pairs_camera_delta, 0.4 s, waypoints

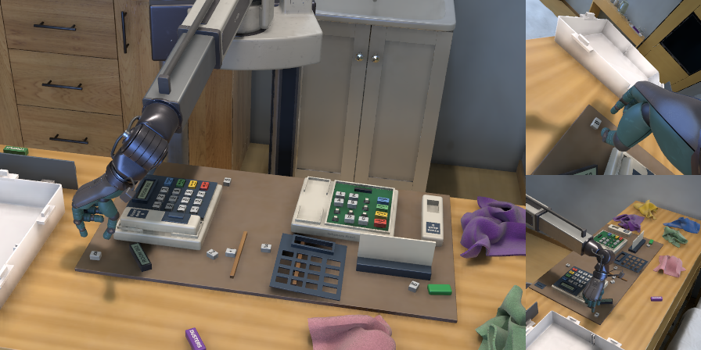R -339 116 1562, -2 84 54, -99 -7 7, 15, tips 15 24 122, 15 71 123, 6 37 87, -8 31 78, -18 32 70. Base. Camera 1025, 3 -84 -54

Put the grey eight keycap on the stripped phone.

position x=-1 y=+34 z=+14 rotation rx=-0.2 ry=+0.1 rz=+0.8 grip=+1 thumb thumb_x=+0 thumb_y=+0 thumb_z=+0 index index_x=+0 index_y=+0 index_z=+0 middle middle_x=+0 middle_y=-1 middle_z=-1 ring ring_x=+0 ring_y=+0 ring_z=+0 little little_x=+0 little_y=+0 little_z=+0 | base forward=+0 left=+0 turn_left=+0.0
